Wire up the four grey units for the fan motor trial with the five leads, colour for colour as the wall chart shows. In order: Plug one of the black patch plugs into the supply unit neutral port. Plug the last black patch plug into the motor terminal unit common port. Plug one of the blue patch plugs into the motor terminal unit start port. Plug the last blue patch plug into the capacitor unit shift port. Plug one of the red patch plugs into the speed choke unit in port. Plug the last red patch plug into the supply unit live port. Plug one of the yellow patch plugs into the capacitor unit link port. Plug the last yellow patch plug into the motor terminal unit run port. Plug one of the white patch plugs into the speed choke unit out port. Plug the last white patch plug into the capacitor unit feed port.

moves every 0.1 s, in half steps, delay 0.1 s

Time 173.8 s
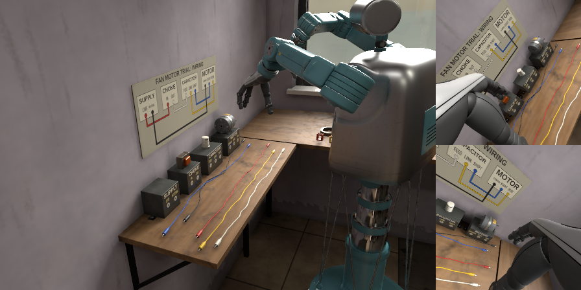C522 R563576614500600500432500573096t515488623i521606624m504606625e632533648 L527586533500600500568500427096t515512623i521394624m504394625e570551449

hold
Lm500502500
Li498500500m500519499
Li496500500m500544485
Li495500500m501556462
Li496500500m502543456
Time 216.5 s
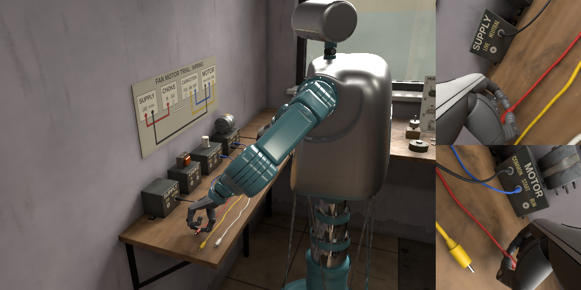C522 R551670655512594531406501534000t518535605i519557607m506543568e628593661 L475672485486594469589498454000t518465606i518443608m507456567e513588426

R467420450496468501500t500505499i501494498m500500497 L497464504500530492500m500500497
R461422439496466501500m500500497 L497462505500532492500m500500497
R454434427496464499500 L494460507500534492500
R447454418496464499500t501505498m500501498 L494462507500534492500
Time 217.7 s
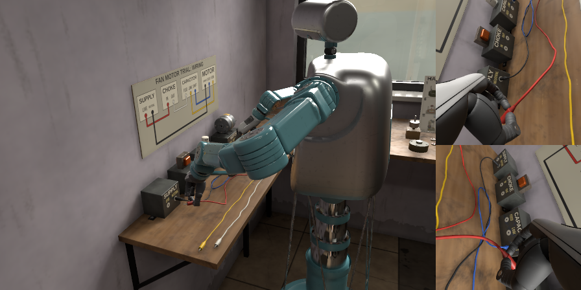C522 R518650604489597523408499460001t518535606i518557608m506545563e596606656 L470651494479596481534489407001t518465606i519443608m507455563e517576421

R443500407496466501500e417514465 L483500533505538497500t500495498i501506497
R443500407496466501500 L483506531505538497500t500493497i501507496
R443500409494464501500i501494496 L482512529505538497500t500495498i501506497
R443500407494464501500t501507497i502493496 L480518529507538497500t500493497i501507496
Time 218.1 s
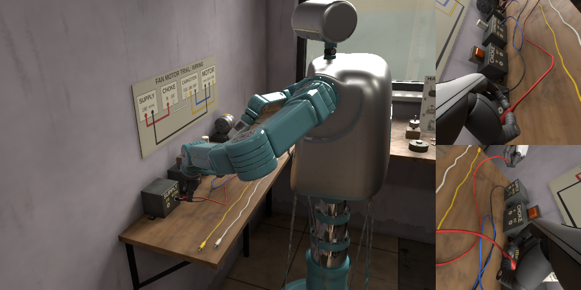C522 R506650585484597517422498438001t518535606i518557608m506545563e579608647 L466652502477597490507492401001t518465606i518443608m507455563e512579425

R441500408496464501500t501508496i502492495 L480522527507538497500t501492496i502508495
R441508410496464501500t501510495i502491494 L481524523507538497500t501491495i502509494
R438518414496464501500t501511495i501489493 L482526519507538497500t501490495i502511494
R436530422496466501500t502511494i502488492 L480528516509538498500t501488494i502512493
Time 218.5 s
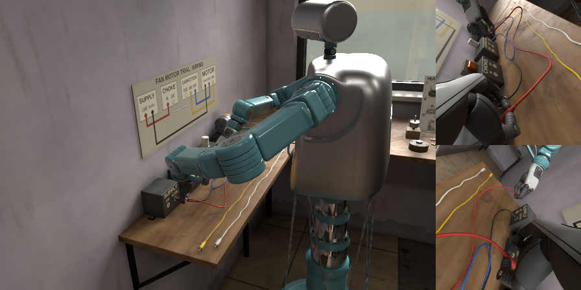C522 R493652566480598509441496420000t518536606i518557608m506545563e563608635 L462657507478598501480497402000t518465606i518443608m507455563e506584431

R433544429494466501500 L481532514509538496500
R435554440496468501500m500501500 L481530514509534496500e473526543
R442558454496472501500t501511495 L483530513507532495500t501489494
R455548468498480502500 L485526511505524497500t501491495i500510493
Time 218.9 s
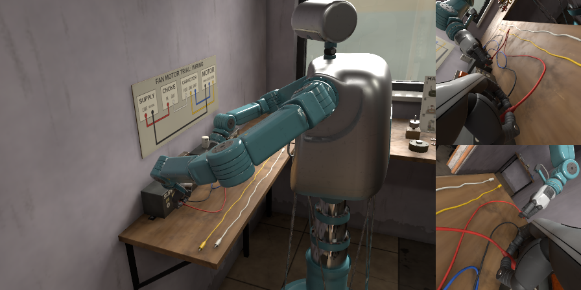C522 R479662552479598502461493408000t519536606i519556607m506545563e552608618 L458663510483598512456504410000t517464605i520443608m507455563e501590440

R471534480498490502500 L490526508502512498500t501495498i500506496
R484520491500496502500 L493518507500504500500t501496499i500505497
Rt500509496i502490494
Rt500505498i501493496m500500499
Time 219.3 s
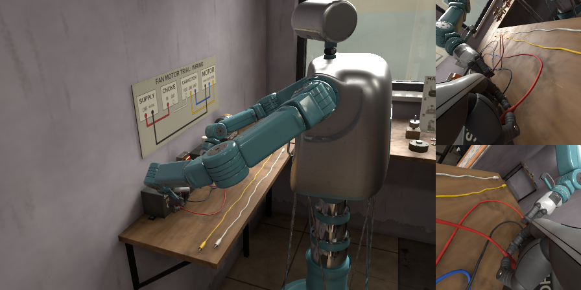C522 R475667550478598500465492407000t518536606i519557607m506545563e550609611 L457667512485598514451505413001t518465606i519443608m507455563e499594445

Rt500504499i501495497
hold
hold
hold
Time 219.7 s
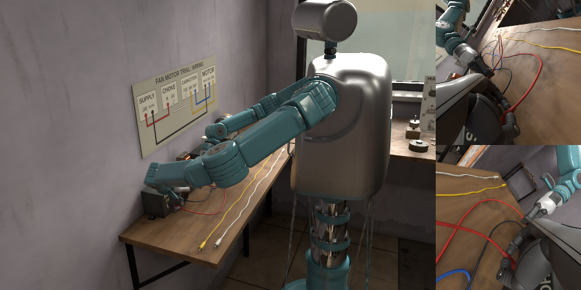C522 R475667550478598500465492407001t518535606i519557608m506545562e550609611 L457667512485598514451505413001t518465606i518443608m507455563e499594445

hold
hold
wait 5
R495500503 L494500501497500495500
R491502506498500498500 L489500502496500491500
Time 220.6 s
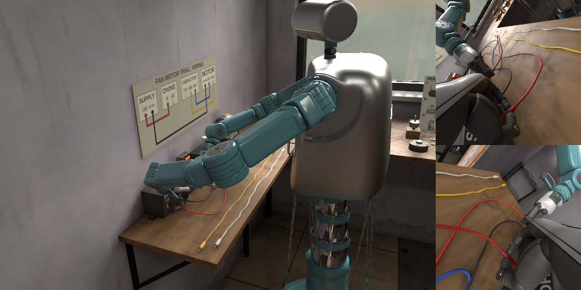C522 R475667550478598500465492407001t518535606i519557608m506545562e550609611 L457667512485598514451505413001t518465606i518443608m507455563e499594445

R490502508e493492496 L489500506498500491500
R491502506e492488498 L491500504
R491500502e492488498 L491500504
R492500500e493490494 L491500504
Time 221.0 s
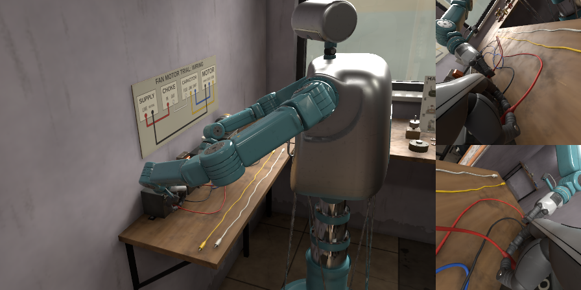C522 R473668551479598499465492407001t518535606i519557608m506545562e549607610 L455667513490599512451506413001t518465606i518443608m507455563e497595449

R489500502e493490494 L491500506
R489498502e493490494 L493498507
Re497494495 Lt499495497i501506496
Rt500506497i502493496m500500501 Lt499493496i502507495
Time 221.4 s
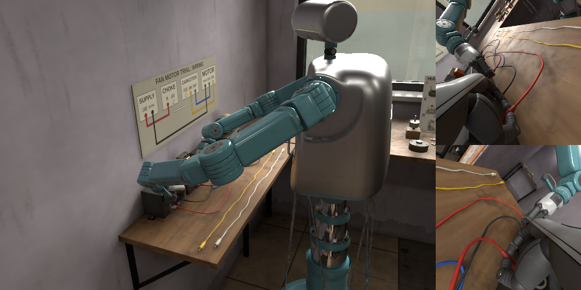C522 R472667551479598499465492407001t519535606i519557607m506545562e547605609 L454667514490599512451506413001t518465606i518443608m507455563e496595450

Rt500507496i502492495 Lt499492496i502508495
Rt500509496i502491495 L496502501t499491495i502509494
Rt500510495i501490494 Lt499489494i501510494
Rt500511495i501489493 Lt500488493i502511493
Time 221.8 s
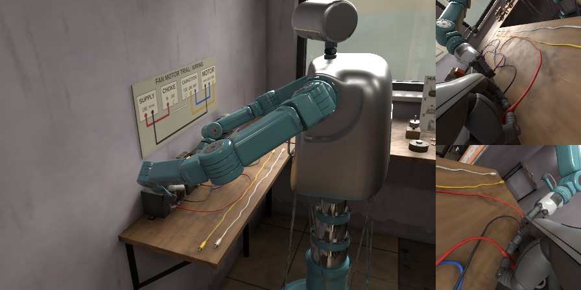C522 R471667551479598499465492407001t519535606i520556607m506545563e547605609 L453667514490599512451506413001t518465606i519444607m507455563e496595451

R495502503t500515492i502486490 Lt500485491i503514491
R491502506t502523485i505479483 L491498504t502477485i505521484m500500501
R488500508t502525484i503478482 L485498505t502475483i505523482
R486500509t502525483i504477481 L482498507t503474482
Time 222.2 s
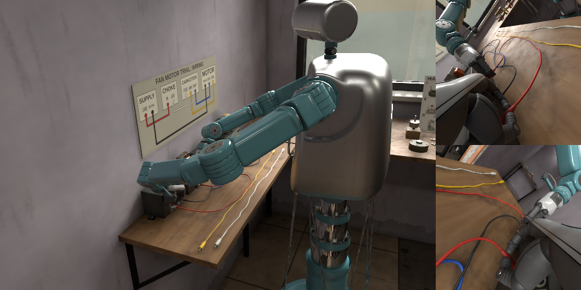C522 R471668552479598499465492407000t519536606i519556607m506545563e547605608 L453667514490599512451506413000t518464606i519444607m507455563e496595452

R487500512 L484496507i505524481m500500499
R487498514 L486494507500500502500t502476483i505524481
R485498513t502524484 L484494507
R483498515 L482496509
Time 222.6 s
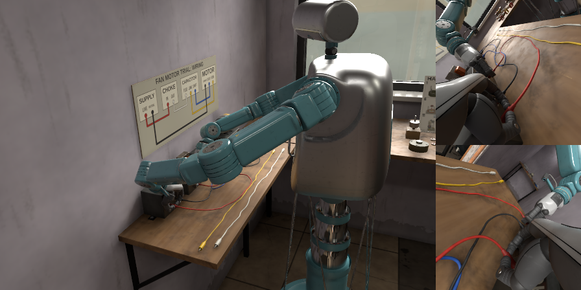C522 R470668552479598499466492406000t520537606i519556607m506545563e547605607 L452667514490599512451505413000t519463606i519443608m507455563e495595453

R482498517 L482496509
R482500519 L480494510
R482500519e494490499 L480494510
R482500517t501524482i505476481e492486500 L480494508
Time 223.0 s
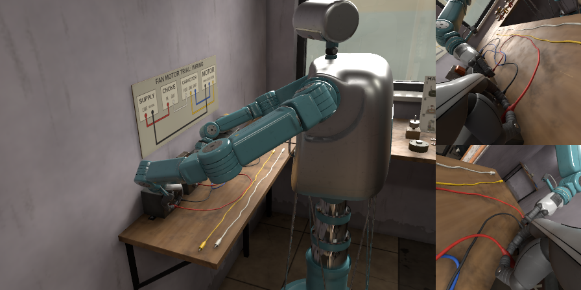C522 R469668553479598499466492406000t521537606i519557608m506545563e546604606 L451667515490599511451505413000t519463606i519443608m507455562e495596455

Re494488501
hold
R487500514 L484494507t502476482
R493500507 L491496504
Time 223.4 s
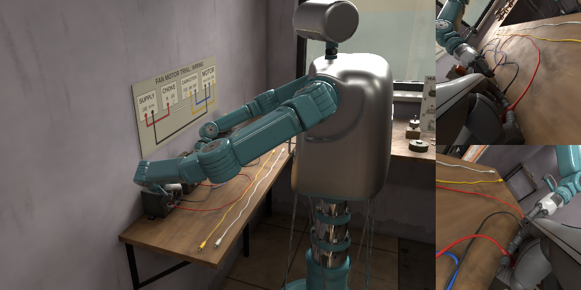C522 R469668553479598499466492406000t521537606i519557608m506545563e545603606 L451667515490599512451505413000t519463606i519443608m507455562e495596455

R498500502 L497498504
R498500500 L498498502
R498500502
hold
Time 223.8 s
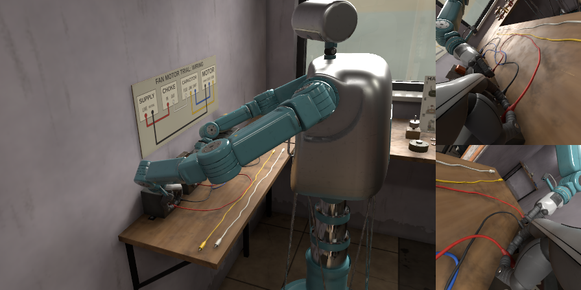C522 R469668553479598499466492406000t521537606i519557608m506545563e546603607 L451667515489599512451505413000t519463606i519443608m507455562e495596453

hold
R500500502t501518488i504482487 L498498502t501482488i503518488
R500498500t500506497i501494497 L500498500t500494497i501506497
R504490501t500499500i500501500 L500492498t500501500i500499500
R510478502t500499500 L503484496t500501500
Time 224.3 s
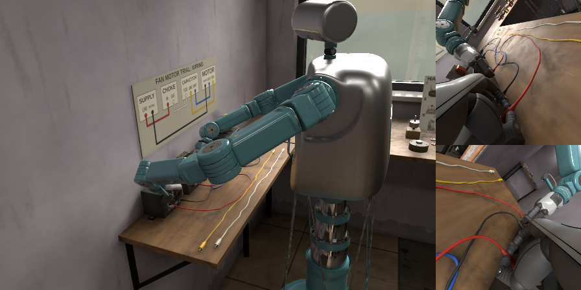C522 R469667553479598499465492407000t520536606i519557608m506545563e546603608 L451667515489599512451505413000t519464607i519443608m507455562e495595453

R527462508500500500500t500498500i500502500 L510470492500496500500t500502500i500498500
R548454516t500497500i500502500 L519464488498492500500t500503500i500498500
R571456531t499496500i499505500m500499505 L522466484498482502500t499504500i499495500m500501504
R585466544t498497500m500498507e542474602 L524472484496474501500m500502507
